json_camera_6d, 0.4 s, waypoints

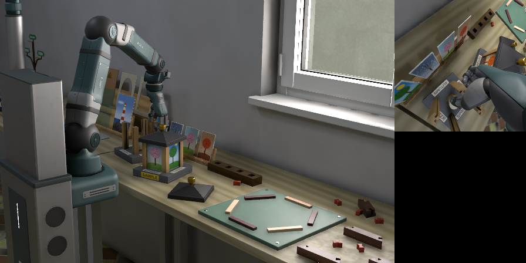R -171 -35 2296, -38 65 66, 49 75 -45, 29, tips 15 31 125, 24 74 97, 5 77 103. Base. Camera 710, 1 -96 -26
{"arm": {"position": [-0.171, -0.035, 2.296], "rotation": [0.783, -0.148, 0.604, 0.489, 0.746, -0.452], "gripper": 0.029, "thumb": [0.015, 0.031, 0.125], "index": [0.024, 0.074, 0.097], "middle": [0.005, 0.077, 0.103]}, "base": [0.000, 0.000, 0.000]}

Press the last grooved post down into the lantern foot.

{"arm": {"position": [-0.181, -0.076, 2.309], "rotation": [0.789, -0.156, 0.595, 0.487, 0.749, -0.449], "gripper": 0.029, "thumb": [0.015, 0.031, 0.125], "index": [0.023, 0.075, 0.097], "middle": [0.005, 0.077, 0.103]}, "base": [0.000, 0.000, 0.001]}
